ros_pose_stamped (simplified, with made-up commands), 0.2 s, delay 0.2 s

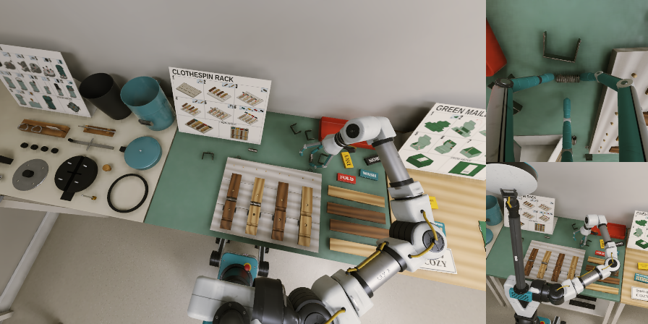R 665 -240 837, 2 26 -97, -84 54 12, 56, tips 0 -35 199, 29 17 199, -30 17 200. Base. Camera 283 2 1633, 35 7 -93, 18 -98 -1
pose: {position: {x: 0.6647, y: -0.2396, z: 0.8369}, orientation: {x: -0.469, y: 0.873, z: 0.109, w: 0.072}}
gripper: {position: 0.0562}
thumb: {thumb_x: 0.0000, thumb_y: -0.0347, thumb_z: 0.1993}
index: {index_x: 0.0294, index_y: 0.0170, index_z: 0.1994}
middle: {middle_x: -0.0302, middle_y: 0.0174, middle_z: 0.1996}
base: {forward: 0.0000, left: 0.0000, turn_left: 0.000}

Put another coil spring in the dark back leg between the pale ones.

pose: {position: {x: 0.6649, y: -0.2394, z: 0.8366}, orientation: {x: -0.469, y: 0.873, z: 0.109, w: 0.072}}
gripper: {position: 0.0336}
thumb: {thumb_x: 0.0000, thumb_y: -0.0256, thumb_z: 0.1983}
index: {index_x: 0.0182, index_y: 0.0103, index_z: 0.1974}
middle: {middle_x: -0.0183, middle_y: 0.0106, middle_z: 0.1974}
base: {forward: 0.0000, left: -0.0002, turn_left: 0.000}
